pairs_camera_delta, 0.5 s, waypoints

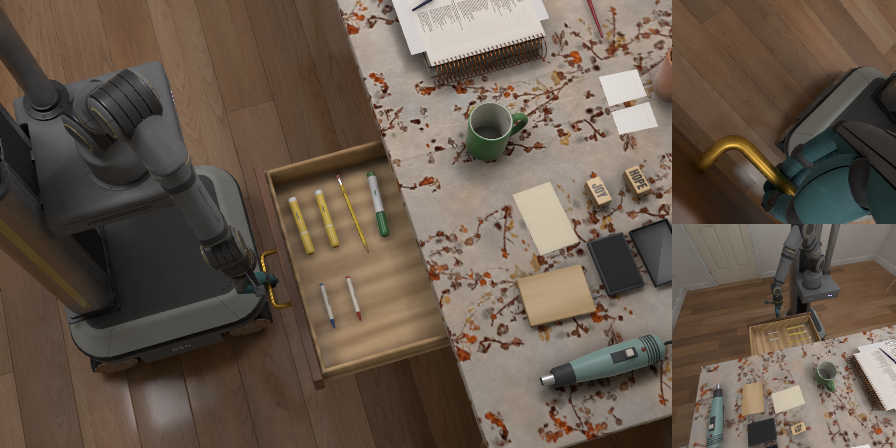R -120 109 1787, 72 5 69, -64 44 63, 0, tips 14 36 102, 18 46 105, 5 41 102. Camera 2372, -4 -35 -94

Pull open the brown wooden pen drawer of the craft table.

position x=-17 y=-11 z=-42 rotation rx=-3.9 ry=-9.9 rz=+2.2 grip=+27 thumb thumb_x=-1 thumb_y=-16 thumb_z=+2 index index_x=+0 index_y=+12 index_z=+1 middle middle_x=-1 middle_y=+23 middle_z=+3
